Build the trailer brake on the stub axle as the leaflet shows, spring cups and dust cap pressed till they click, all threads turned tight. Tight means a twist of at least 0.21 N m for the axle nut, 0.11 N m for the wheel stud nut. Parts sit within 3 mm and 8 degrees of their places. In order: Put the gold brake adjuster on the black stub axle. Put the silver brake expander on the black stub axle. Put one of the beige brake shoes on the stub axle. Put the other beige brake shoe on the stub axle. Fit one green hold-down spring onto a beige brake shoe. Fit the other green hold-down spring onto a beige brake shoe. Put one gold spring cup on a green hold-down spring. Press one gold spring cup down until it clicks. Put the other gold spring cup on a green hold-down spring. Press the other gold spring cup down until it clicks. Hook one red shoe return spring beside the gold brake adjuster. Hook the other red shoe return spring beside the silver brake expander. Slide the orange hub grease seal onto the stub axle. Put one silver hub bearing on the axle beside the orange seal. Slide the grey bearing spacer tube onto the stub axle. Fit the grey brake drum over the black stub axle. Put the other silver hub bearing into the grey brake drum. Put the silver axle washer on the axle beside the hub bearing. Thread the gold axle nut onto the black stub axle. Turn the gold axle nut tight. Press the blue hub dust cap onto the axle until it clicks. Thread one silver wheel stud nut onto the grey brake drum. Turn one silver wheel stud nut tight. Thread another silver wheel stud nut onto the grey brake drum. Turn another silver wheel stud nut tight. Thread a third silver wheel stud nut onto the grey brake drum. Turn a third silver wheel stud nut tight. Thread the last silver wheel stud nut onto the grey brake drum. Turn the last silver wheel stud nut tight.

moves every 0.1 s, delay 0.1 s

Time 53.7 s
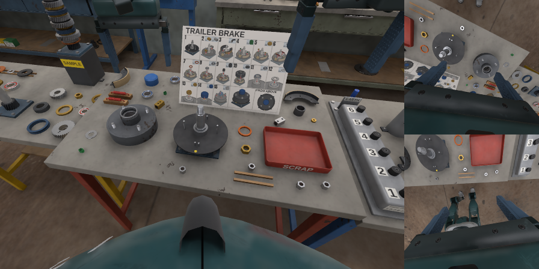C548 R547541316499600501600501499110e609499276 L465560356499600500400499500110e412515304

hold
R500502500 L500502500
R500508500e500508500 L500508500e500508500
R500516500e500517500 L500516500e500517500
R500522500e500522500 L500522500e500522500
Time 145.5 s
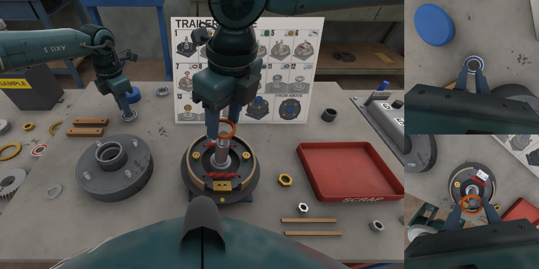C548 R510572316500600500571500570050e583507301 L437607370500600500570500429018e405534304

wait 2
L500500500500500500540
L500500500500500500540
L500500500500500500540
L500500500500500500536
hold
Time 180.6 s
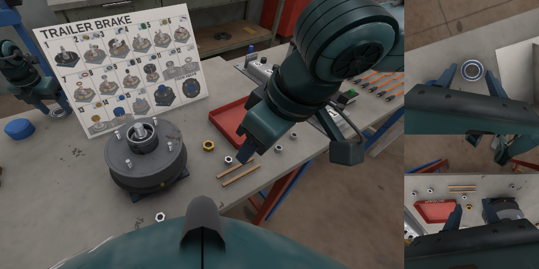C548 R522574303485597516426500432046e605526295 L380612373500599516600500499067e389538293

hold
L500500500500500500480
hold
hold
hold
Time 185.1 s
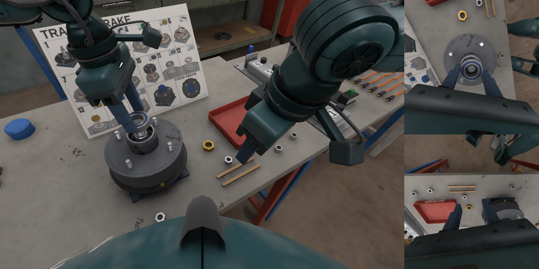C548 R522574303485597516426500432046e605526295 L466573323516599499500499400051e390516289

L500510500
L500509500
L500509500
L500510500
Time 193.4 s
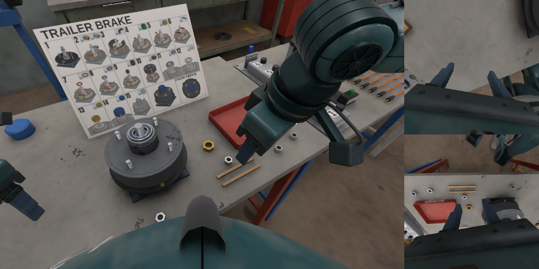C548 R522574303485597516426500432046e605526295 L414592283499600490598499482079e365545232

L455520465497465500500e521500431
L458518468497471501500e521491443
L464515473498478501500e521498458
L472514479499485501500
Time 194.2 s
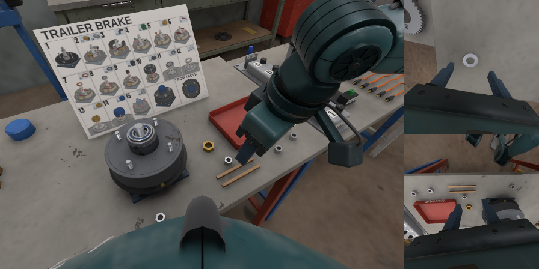C548 R522574303485597516426500432046e605526295 L385606260508599487587500549079e379550193

L500501500
hold
hold
L500500500
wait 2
L500502500500499500478
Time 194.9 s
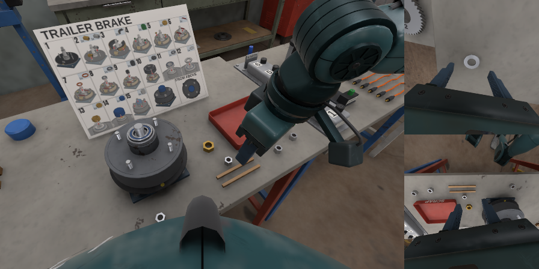C548 R522574303485597516426500432046e605526295 L384608260508599486587500549079e379549192

L499505500
L499509499
L499513499
L500513500e500504500
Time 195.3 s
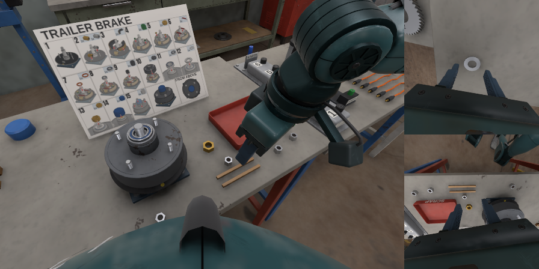C548 R522574303485597516426500432046e605526295 L384611259508599486587500550057e379549192

L500511501
L500507500
L500504500
L500502500
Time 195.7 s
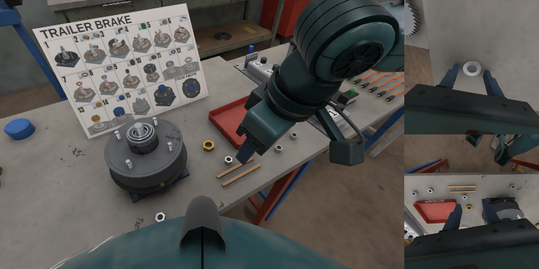C548 R522574303485597516426500432046e605526295 L384614259508599486587500550057e378550193

hold
hold
L500500500500500500482
hold
hold
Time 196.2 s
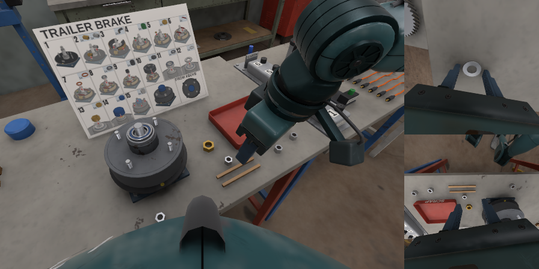C548 R522574303485597516426500432046e605526295 L384615260508599486587500550048e378550193

hold
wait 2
R499502502 L500498500500500500497
R497505506500502500500 L501494501
R494511513499509499500 L506489504500501500500
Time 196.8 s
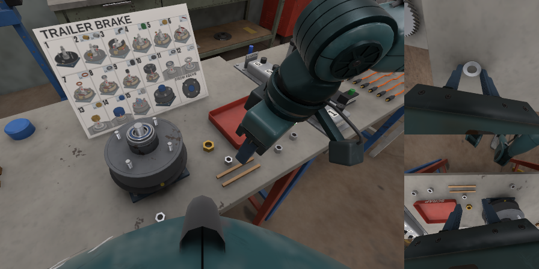C548 R522574304485597516426500432046e605526295 L384614260508599486587500550041e378550193

R491517520498520498500 L513484510500502500500
R488522526497531498500 L522480517500503500500
R487523527496540498500 L532477524500504500500e482499531
R487523527495545499500 L538475529499506500500e477497546
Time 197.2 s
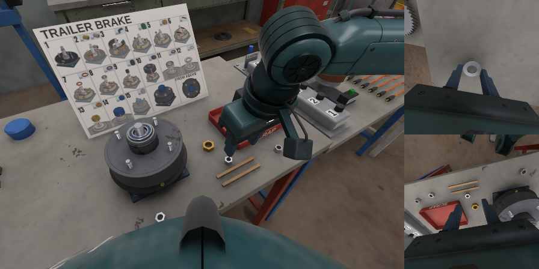C548 R518581312492598517410500456046e597528301 L390608264507599486588500548041e375549197

R488523525494547499500 L541474532499508500500e476493558
R488523524494548500500 L544474533500508500500
R487522524495547502500 L544475533500509500500
R487522523496544502500e479513508 L544475534500510499500
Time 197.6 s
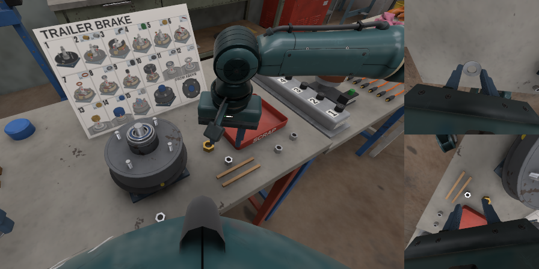C548 R513591323503600509403500525046e585533307 L408596278505599485592501538041e366545222

R487522522497538503500e482510506 L544475534500510499500
R487521521498532503500e486513504 L544475534500510499500
R490519518498525503500e487513504 L544475534500510499500
R493516513499516502500 L545475535500510499500
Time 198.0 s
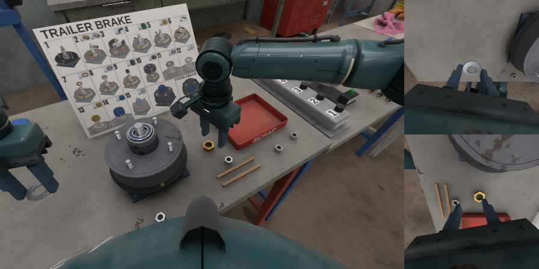C548 R507601334502600501434500575046e577538310 L427585293503599484597501523041e367534255

R496512507500507501500 L545475534500509500500
R498507502 L544476533501509500500e535475550
L543478533501508499500e537478543
R500501500 L538483530500506499500e535484535
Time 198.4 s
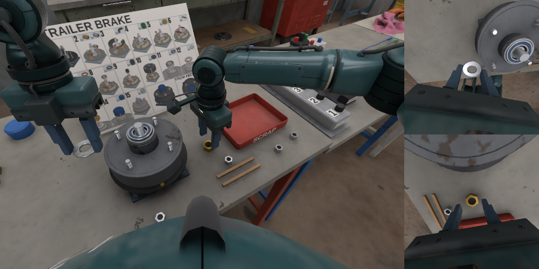C548 R505606337500600500446500584046e574542311 L447574308501599484600501509041e381522281

L534489526500505499500e533489529
R500500500 L527496521501504500500
L519504515
L512509510500501499500
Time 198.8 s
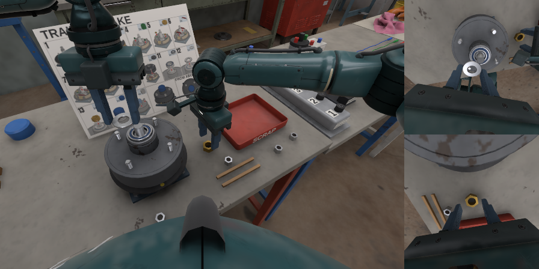C548 R505607337500600500446500584046e574542311 L462569319500599484600500501041e396517294

L505510504
L501507501
L500503500
hold
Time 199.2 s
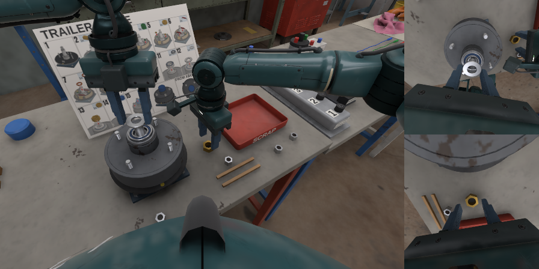C548 R505607337500600500446500584046e574542311 L466573322500599484600500500041e399519297

hold
hold
hold
R500495500500500500532 L499496500
R499489500 L495491500
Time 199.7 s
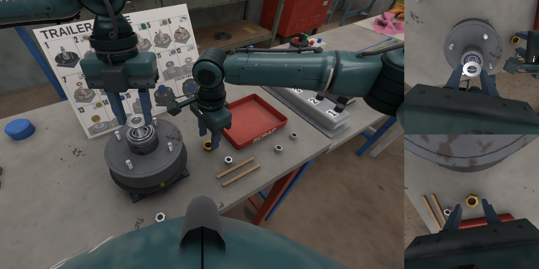C548 R505607337500600500446500584047e574542311 L466573322500599484600500500041e399519297

R497479499500499500500 L485489500501498500500
R493470497500498500500 L473490499502494500500
R484463493500496500500 L459492499504488501500
R474459489500494500500 L449493499505483501500
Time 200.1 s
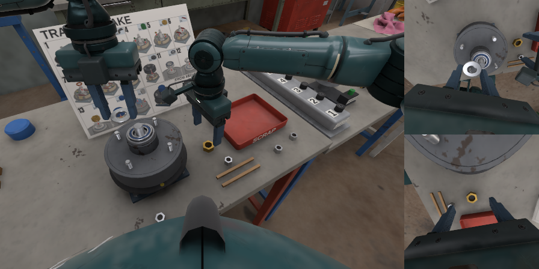C548 R502596336500600500444500583078e573538311 L457568322501599487600500507041e393518293

R465462485500493500500 L444494499505480501500
R459466482499493500500 L442495500506479502500
R457471481499493500500e460482499 L446496499505481503500e474508462
R458476482500493500500 L454496499504485502500e481508468
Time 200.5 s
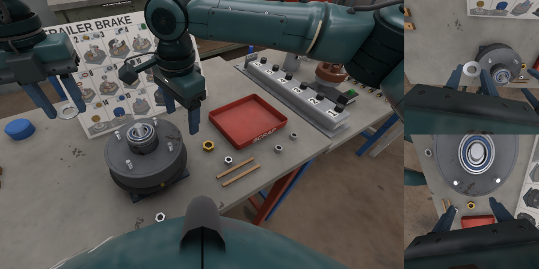C548 R484578329500600500435500576078e557528312 L430566322502600497592500539041e375523272

R463481485500495500500 L463496500503489502500e487507476
R470486488500497500500 L472498500502493502500
R476491490500498500500 L482499500
R482495492500498500500 L489499500
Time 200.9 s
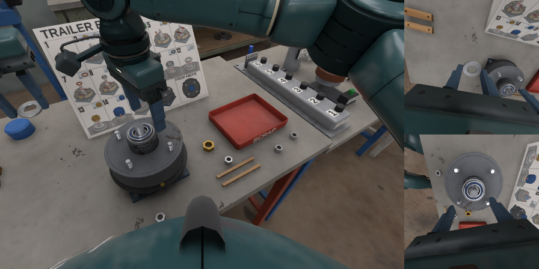C548 R470571323501600500430501572078e542524310 L416564321500600500587500550041e371525264

R490500496 L495499500
R496504498
R499504499
hold
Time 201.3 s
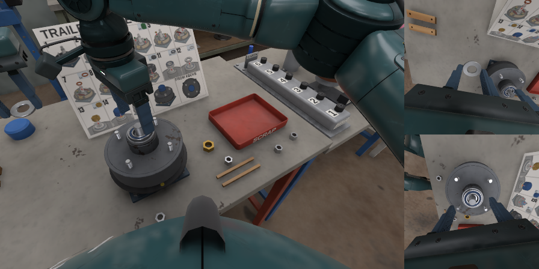C548 R467572322501600500429501571078e540524310 L415564321500600500587500550041e370526263

hold
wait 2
R500501501501500501500
R499502502
R499504502
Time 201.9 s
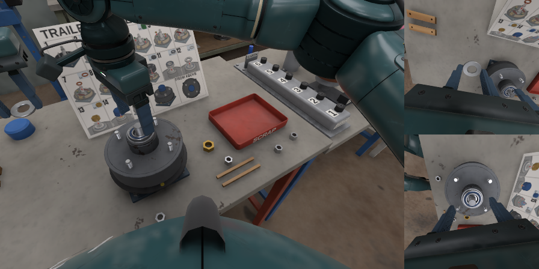C548 R467572322500600501429499571078e540524310 L415564321500600500587500550041e371526263

R500505501
R500507500
R500509500
R500509500
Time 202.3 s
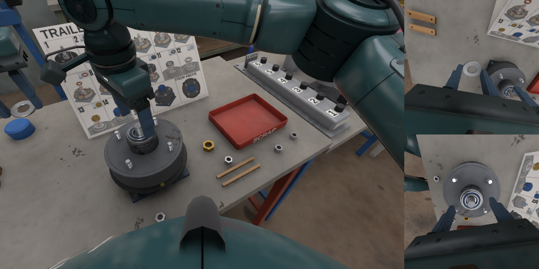C548 R467575322500600501429499571078e540526310 L415564321500600500587500550041e371526263

R500509500
R500508500
R500506500
hold
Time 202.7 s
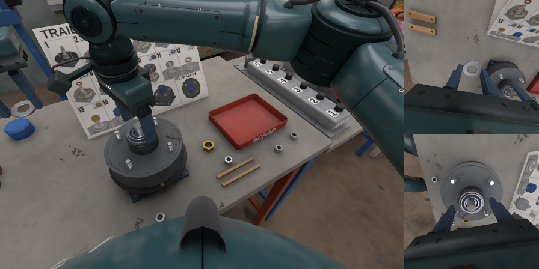C548 R467579322500600501429499571078e540528310 L415564321500600500587500550041e371526263

hold
hold
R500504500
R500508500
R500511500
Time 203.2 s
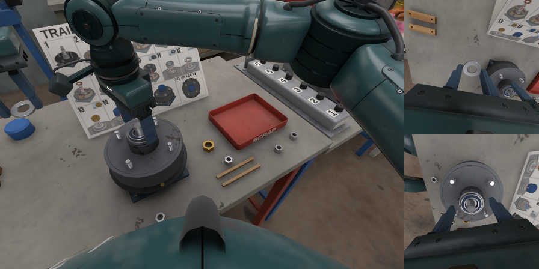C548 R467580322500600501429499571078e540529311 L415564321500600500587500550041e371526263

R500513500
R500511500
R500508501
hold
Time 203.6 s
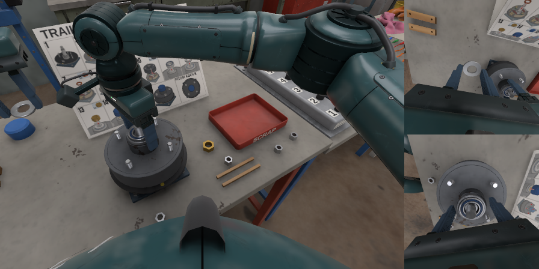C548 R467585322500600501429499571078e540531311 L415564321500600500587500550041e371526263

R500501500
R500500500499500500500e499497500
hold
hold
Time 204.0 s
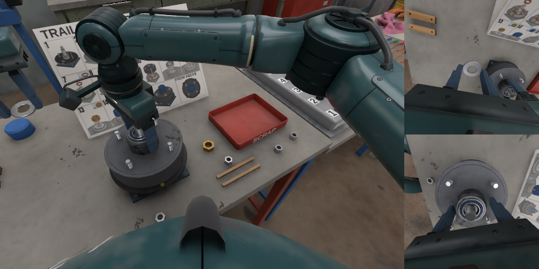C548 R467586323500600500429500571078e540532311 L415565321500600500587500550041e371526263

R500501499500500500472
hold
hold
hold
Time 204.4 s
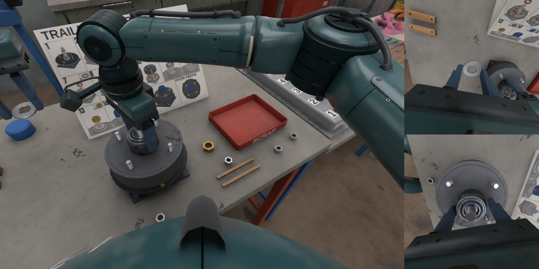C548 R467587322500600500429500571067e540532311 L415565321500600500587500550041e371526263

hold
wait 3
R500500501500502500500
R500500500500508500500
R500500499501515500500
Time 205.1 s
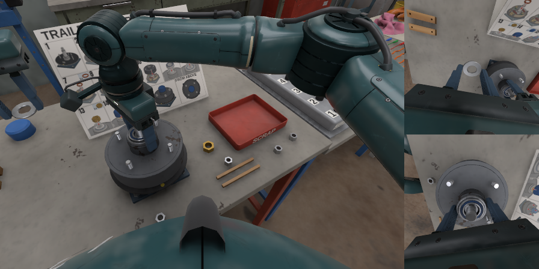C548 R467587322500600500431500572065e540532311 L415565321500600500587500550041e370526263

R500499499501518500500
R500499499500518500500
R500499499500511500500
R500499499500503500500
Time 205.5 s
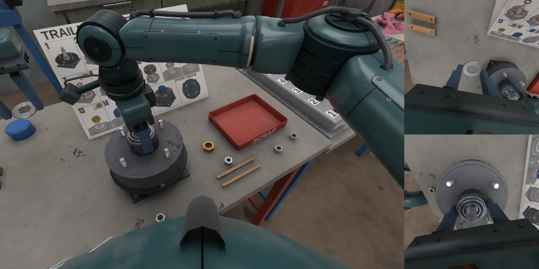C548 R467587322500600500452500588065e540532311 L415565321500600500587500550041e370526263

R500499500500493500500
R500499500500485500500
R500499500500481500500
R499499501500482500500e499497499
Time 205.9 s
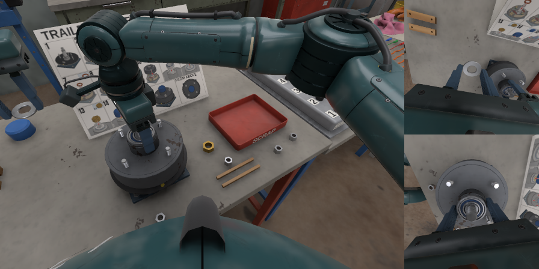C548 R467587322500600500439500579065e540532311 L415565321500600500587500550041e370526263

R499499501500490500500
R499499501500497500500
hold
hold
R500500500500500500500
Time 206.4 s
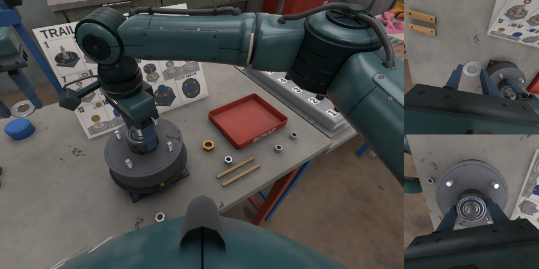C548 R467586322500600500430500571065e540531311 L415564321500600500587500550041e371526263

hold
hold
hold
R500500500500500500512
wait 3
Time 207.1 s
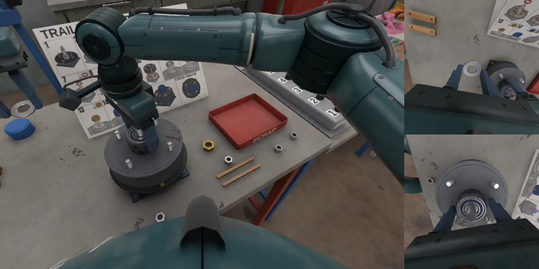C548 R467586322500600500429500571077e540531311 L415564321500600500587500550041e371526263

R500498500
R500494500
R500487501 L502500500
R501480501 L506501500
